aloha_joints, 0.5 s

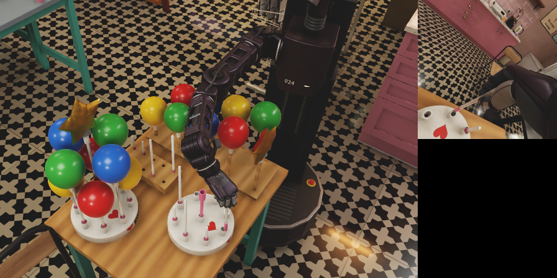R joints 93 19 -94 33 131 -68 -61, 661 -89 218, 2 9 -100, 37 92 9, 2, tips 13 29 105, 20 44 105, 5 45 105, -8 34 54, -18 33 49. Torso joints 599. Base. Camera 1314 43 1204, -65 -20 -74, -34 94 4
[1.621, 0.325, -1.646, 0.568, 2.287, -1.183, -1.070, 0.03, 0.013, 0.029, 0.105, 0.020, 0.044, 0.105, 0.005, 0.045, 0.105, -0.008, 0.034, 0.054, -0.018, 0.033, 0.049, 0.599, 0.000, 0.000, 0.000]

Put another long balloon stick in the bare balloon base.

[1.622, 0.340, -1.646, 0.597, 2.283, -1.175, -1.058, 0.00, 0.013, 0.031, 0.104, 0.020, 0.042, 0.105, 0.005, 0.045, 0.105, -0.008, 0.034, 0.054, -0.018, 0.033, 0.049, 0.599, 0.000, 0.000, 0.000]
